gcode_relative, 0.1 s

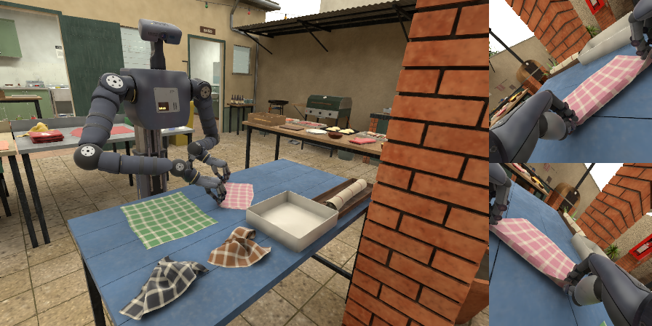R 485 13 30, 21 25 -95, 60 73 33, 0, tips 16 42 123, 20 56 126, 4 55 125, -13 49 121, -28 51 109. L 338 173 28, 27 18 -95, -78 -53 -32, 0, tips 13 -45 123, 22 -53 126, 4 -53 124, -13 -47 122, -27 -49 109. Base. Camera 1220 -620 529, -65 69 -32, 72 69 4

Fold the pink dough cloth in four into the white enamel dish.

T1 G91 G1 X-1.4 Y-1.0 Z-1.1 A0.3 B-0.1 C0.0 S0.0
T2 G91 G1 X-1.5 Y-1.1 Z-1.3
